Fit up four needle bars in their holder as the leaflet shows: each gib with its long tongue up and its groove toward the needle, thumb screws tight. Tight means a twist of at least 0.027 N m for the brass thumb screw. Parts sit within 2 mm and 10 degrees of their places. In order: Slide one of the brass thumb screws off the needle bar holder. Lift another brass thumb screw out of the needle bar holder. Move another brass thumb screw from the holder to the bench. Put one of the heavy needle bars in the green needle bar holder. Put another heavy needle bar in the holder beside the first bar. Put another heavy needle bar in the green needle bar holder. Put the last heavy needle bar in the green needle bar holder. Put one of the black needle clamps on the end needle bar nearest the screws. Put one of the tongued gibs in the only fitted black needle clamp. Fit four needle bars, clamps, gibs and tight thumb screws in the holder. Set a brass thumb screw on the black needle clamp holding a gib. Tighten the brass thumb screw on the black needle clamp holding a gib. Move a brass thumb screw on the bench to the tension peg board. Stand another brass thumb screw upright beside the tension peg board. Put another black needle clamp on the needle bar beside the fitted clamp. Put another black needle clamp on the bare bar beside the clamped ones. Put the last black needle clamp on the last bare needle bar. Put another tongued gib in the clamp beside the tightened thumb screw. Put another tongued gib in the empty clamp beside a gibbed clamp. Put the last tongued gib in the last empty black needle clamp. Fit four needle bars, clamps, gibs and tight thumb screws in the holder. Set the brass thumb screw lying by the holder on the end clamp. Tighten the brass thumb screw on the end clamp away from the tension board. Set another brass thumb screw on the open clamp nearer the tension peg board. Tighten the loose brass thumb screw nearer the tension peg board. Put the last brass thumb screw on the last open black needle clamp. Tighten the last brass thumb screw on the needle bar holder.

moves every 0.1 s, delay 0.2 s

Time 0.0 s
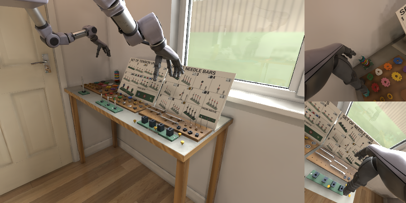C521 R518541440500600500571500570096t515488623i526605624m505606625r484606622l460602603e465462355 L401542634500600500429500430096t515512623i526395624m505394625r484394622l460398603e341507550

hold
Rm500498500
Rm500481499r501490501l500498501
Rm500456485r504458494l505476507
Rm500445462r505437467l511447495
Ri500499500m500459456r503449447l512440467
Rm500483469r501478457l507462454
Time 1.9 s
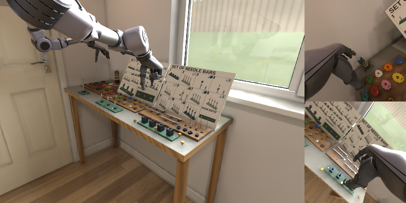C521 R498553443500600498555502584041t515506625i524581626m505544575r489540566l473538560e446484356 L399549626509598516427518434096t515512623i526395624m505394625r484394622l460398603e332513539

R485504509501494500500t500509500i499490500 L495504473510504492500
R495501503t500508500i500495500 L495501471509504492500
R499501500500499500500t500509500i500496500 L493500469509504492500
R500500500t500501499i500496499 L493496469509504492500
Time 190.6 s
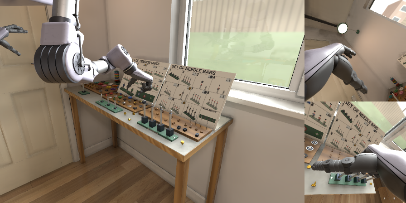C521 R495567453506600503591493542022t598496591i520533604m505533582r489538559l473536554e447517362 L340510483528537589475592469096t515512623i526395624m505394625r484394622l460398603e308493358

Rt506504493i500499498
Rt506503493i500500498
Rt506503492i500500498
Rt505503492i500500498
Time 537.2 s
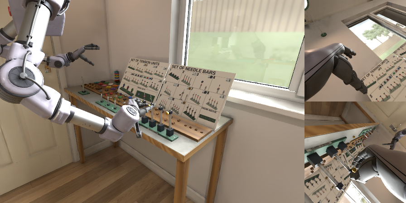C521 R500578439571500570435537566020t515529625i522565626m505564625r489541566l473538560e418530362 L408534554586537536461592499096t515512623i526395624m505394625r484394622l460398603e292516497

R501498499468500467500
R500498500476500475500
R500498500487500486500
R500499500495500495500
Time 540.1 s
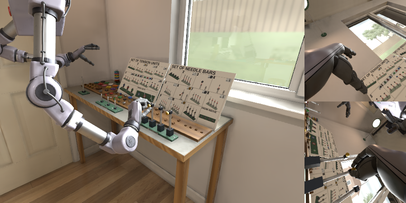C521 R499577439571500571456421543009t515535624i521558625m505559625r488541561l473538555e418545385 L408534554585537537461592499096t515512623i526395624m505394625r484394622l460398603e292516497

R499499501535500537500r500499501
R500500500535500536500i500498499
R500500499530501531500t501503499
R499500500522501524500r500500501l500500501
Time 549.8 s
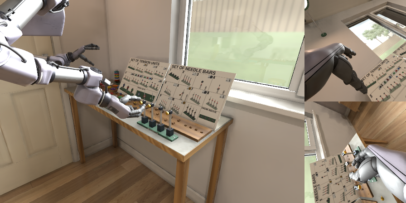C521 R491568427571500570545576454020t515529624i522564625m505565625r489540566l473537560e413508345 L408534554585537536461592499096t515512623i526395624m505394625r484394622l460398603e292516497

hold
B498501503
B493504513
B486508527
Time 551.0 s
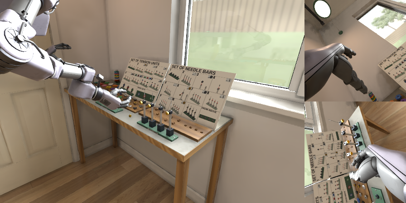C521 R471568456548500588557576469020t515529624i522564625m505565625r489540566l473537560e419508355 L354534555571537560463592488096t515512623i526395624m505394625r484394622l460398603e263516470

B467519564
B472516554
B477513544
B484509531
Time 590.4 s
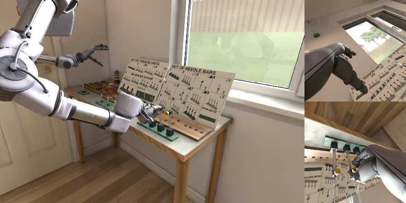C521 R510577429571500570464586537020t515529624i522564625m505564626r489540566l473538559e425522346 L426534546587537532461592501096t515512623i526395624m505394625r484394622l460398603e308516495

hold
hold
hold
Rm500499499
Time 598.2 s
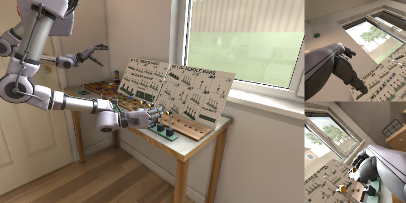C521 R510576429571501570568475431020t515529624i522564625m505564626r489540566l473538560e395541391 L426534547587537532461592501096t515512623i526395624m505394625r484394622l460398603e308516495

R500501501462500459500
R500500500462499460500
R500501499461499460500
R501501499461500459500
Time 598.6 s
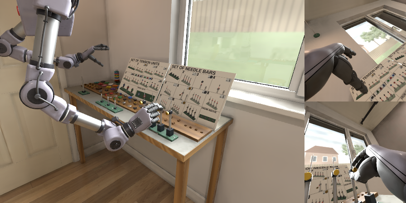C521 R509577430572500570536414463020t515529624i522564625m505564626r489540566l473538560e410547392 L426534547587537532461592501096t515512623i526395624m505394625r484394622l460398603e308516495

R502501499462500460500
R501500499461499460500
R501500498460499459500
R501500497461499460500
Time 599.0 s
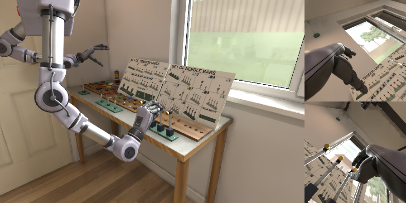C521 R509577430572500570483403518020t515529624i522564625m505564626r489540566l473538560e424547385 L426534547587537532461592501096t515512623i526395624m505394625r484394622l460398603e308516495

R501501498461499460500
R501500498461499460500
R501499498461500459500
R501499498461500459500
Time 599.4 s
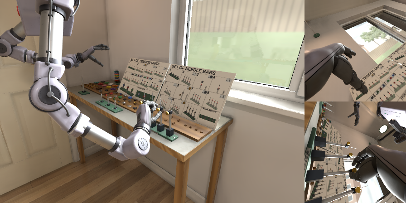C521 R510578430571500570439451562020t515529624i522564625m505564626r489540566l473538560e429541371 L426534547587537532461592501096t515512623i526395624m505394625r484394622l460398603e308516495

R500499498461499460500
R500499499460499459500
R500498499461500460500
R500498499463500462500
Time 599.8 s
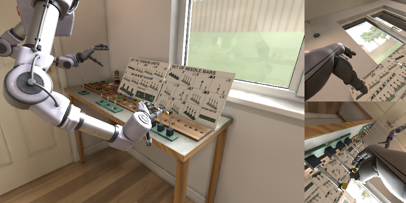C521 R510578430571500570433530568020t515529624i522564625m505564626r489540566l473538560e427530355 L426534547587537532461592501096t515512623i526395624m505394625r484394622l460398603e307516495

R500498499468500468500
R501498499476500476500
R500498500487500487500
R500499500495500495500
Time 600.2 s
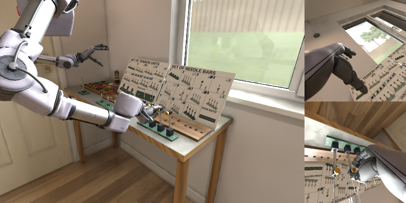C521 R510577429571500570465587535020t515529624i522564625m505564626r489540566l473538560e425521346 L426534547587537532461592501096t515512623i526395624m505394625r484394622l460398603e308516495

hold
hold
Rt500501500i500499500m500498499
Rt500504500i500496500m500494499
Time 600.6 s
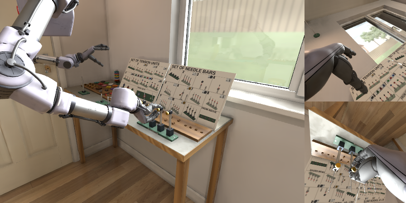C521 R510577429571500570476594524020t515529624i522564625m505564626r489540566l473538560e425520345 L426534547587537532461592501096t515512623i526395624m505394625r484394622l460398603e308516495

hold
Rt500504500i500496500m500496500
Rt500499500i500500501m500501500
Rt500504499i500498499m500498499l500500499
Rt501509497i500495498m500496498r500500497l500500497
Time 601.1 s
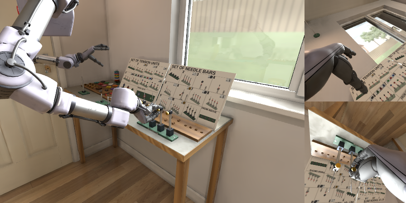C521 R510577429571500570476594524011t515533624i522560625m505559625r489540566l473538560e425520345 L426534547587537532461592501096t515512623i526395624m505394625r484394622l460398603e308516495

Rt501511497i500494498m500494498
Rr500500497l500500497
Rr500500497l500500498
R500500500501500501500l500500498
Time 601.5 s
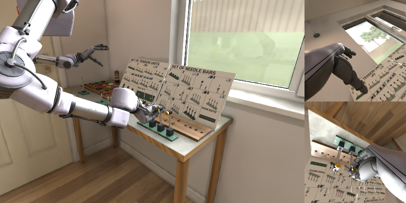C521 R510577429571500570476594524008t515535623i522559625m505558624r489540564l473538557e425520345 L426534547587537532461592501096t515512623i526395624m505394625r484394622l460398603e308516495

R500501500507500507500r500500497l500500498
R500501500515500515500r500501497l500501498
R500501501526500526500
R500501501534500535500r500501497l500501498
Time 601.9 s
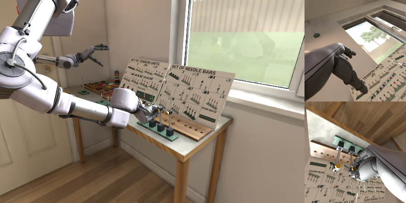C521 R510577429571500570472592528008t515535624i521559625m505558624r489540560l473538555e425520345 L426534547587537532461592501096t515512623i526395624m505394625r484394622l460398603e308516495

R500501501538500538500
R500501501539500540500
R499501501539500540500r500501499l500501499
R499500501539500540500
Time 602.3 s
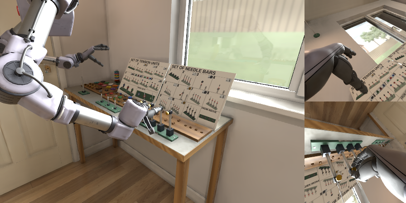C521 R510577429571500570439551561007t515535624i521558625m505558624r488542557l473539552e427526351 L426534546587537532461592501096t515512623i526395624m505394625r484394622l460398603e308516495

R499500502539500540500
R499500502539500539500
R499500502539500540500
R499500502540500541500
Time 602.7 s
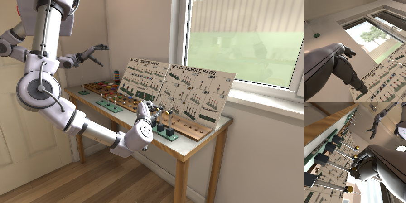C521 R510577429571500570432473568008t515535624i521558625m505558624r488543556l472540551e429538365 L426534547587537532461592501096t515512623i526395624m505394625r484394622l460398603e308516495

R499500502539500540500
R499499501539501540500
R499499501539501540500
R499499501539500540500
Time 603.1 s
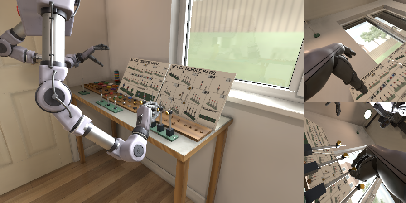C521 R510577430571500571467412533008t515535624i521558625m505558625r488543556l472540551e427546381 L426534547587537532461592501096t515512623i526395624m505394625r484394622l460398603e308516495

R499499501539500539500
R500499500539500540500
R500499500539501541500
R500499500539501541500
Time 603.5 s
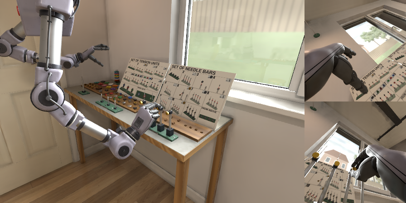C521 R510577430571500571521405479008t515535624i521558625m505558625r488543556l472540551e416548390 L426534547587537532461592501096t515512623i526395624m505394625r484394622l460398603e308516495

R500499500538501539500
R500499499537500538500
R500499499530500532500
R499499500522500524500
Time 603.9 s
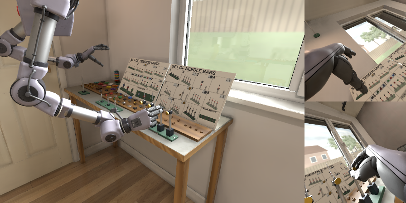C521 R510577430572499570562455436008t515535624i521558625m505558625r488543556l472540551e399544393 L426534547587537532461592501096t515512623i526395624m505394625r484394622l460398603e308516495

R500499500518500519500
R500499500517499518500
R500500499517499518500
R500500499519499520500
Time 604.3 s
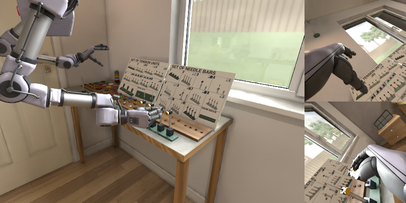C521 R510576430572500569569507428008t515535624i521558625m505558625r488543556l472540551e393539385 L426534547587537532461592501096t515512623i526395624m505394625r484394622l460398603e308516495

R501500499520499521500
R501501499520499522500
R501501499519499521500
R501501499519499521500
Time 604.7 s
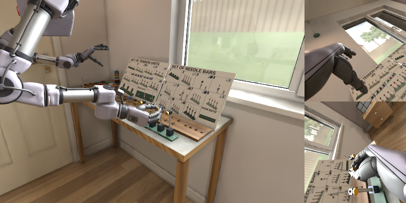C521 R510576430572499570563545436007t515535624i521558625m505558625r488543556l472540551e402534367 L426534547587537532461592501096t515512623i526395624m505394625r484394622l460398603e308516495

R501501498515500516500
R501501498507500508500
R501501499
hold
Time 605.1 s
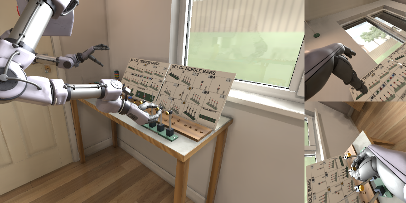C521 R510576430572500570546575453007t515535624i521558625m505558625r488543556l472540551e414527354 L426534546587537532461592501096t515512623i526395624m505394625r484394622l460398603e307516495

hold
hold
hold
Rt501505499i500498500m500497499
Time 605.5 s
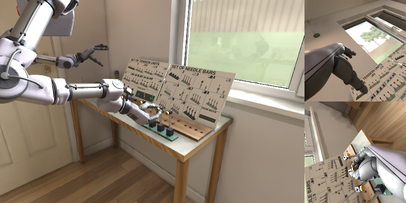C521 R510576430571500570545576454007t515535624i521558625m505558625r488543556l472540551e416527353 L426534547587537532461592501096t515512623i526395624m505394625r484394622l460398603e308516495

Rt500501500i500499500m500499500
Rt500499500i500501500m500501500
hold
Rt500499500i500501500m500501500
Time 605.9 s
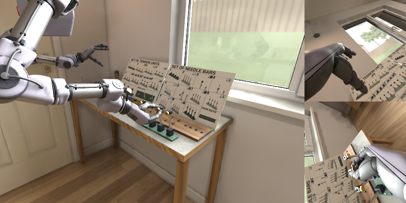C521 R510576429571500570545576454009t515535624i521559625m505558625r488543556l472540551e416527352 L426534547587537532461592501096t515512623i526395624m505394625r484394622l460398603e308516495

Ri500501500m500501500
Rt500497500i500503500m500503500
hold
Rt500499500
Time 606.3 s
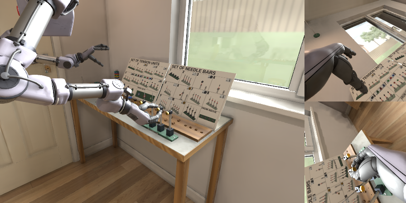C521 R510576429571500570545576454011t515533624i522560625m505559625r488543556l472540551e416527352 L426534547587537532461592501096t515512623i526395624m505394625r484394622l460398603e308516495

Rt500499500i500501500m500502500r500499504l500499503
R500500500498500497500i500501500m500502500r500498506l500498505
R500500500490500490500t500499500i500501500r500497507l501498505
R499500500483500483500i500501500r500499505l500499505
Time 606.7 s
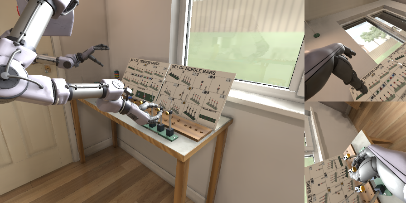C521 R510576429571500570545576454016t514531624i522563625m505562625r488542557l472540552e416527352 L426534547587537532461592501096t515512623i526395624m505394625r484394622l460398603e308516495

R499500501481500480500r500500504
R499500500480501478500t501499500
R499500500479501478500r500500502l500500501
R499500500480501480500
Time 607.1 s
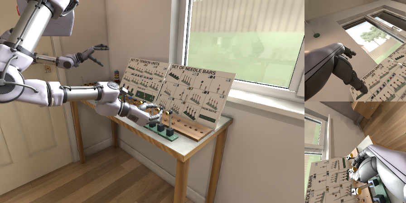C521 R510576429571500571559555441018t514530624i522564625m505564625r489540564l473538558e406531361 L426534547587537532461592501096t515512623i526395624m505394625r484394622l460398603e308516495

R500500500481501481500
R500500501482501481500
R499500501483501482500
R499500501482501481500
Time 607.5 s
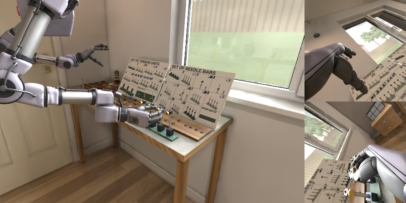C521 R510576429571500571569517430019t515530624i522564625m505564625r489540566l473538559e395537379 L426534546587537532461592501096t515512623i526395624m505394625r484394622l460398603e308516495

R500499501475501474500
R499499502469500467500
R499500503465499463500
R499501501463499460500
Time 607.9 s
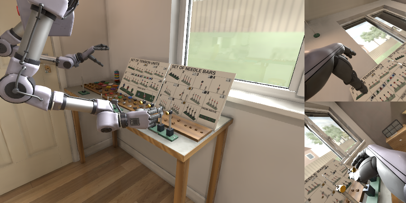C521 R510577429571501570568474431019t515530624i522564625m505564625r489540566l473538559e395541392 L426534547587537532461592501096t515512623i526395624m505394625r484394622l460398603e308516495

R500501500463500460500
R500501500461500459500
R501500499462500460500
R501501499461499459500
